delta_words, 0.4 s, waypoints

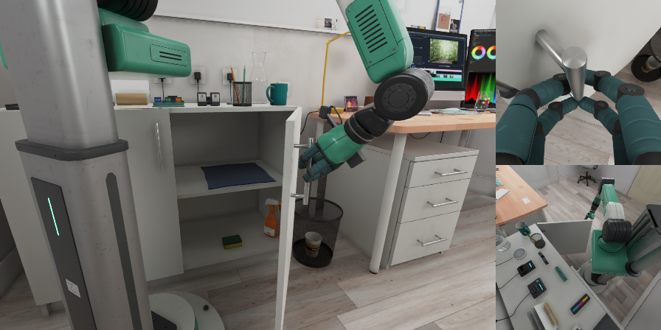R 146 179 530, -42 72 56, 81 0 59, 0, tips 19 -3 146, 18 6 145, -18 7 145, -18 -8 145. Camera 852, 0 30 96, 100 -1 0

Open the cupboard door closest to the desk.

R right 50 up 1 near 5 tipnear 2 tipright 1t500528480i500462471m500464473r500538472
